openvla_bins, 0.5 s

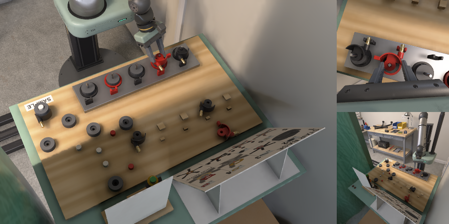R -42 -216 1419, 25 72 65, -67 62 -42, 43. Camera 1988, 7 -50 -86

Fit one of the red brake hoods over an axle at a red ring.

127 133 136 128 128 128 72
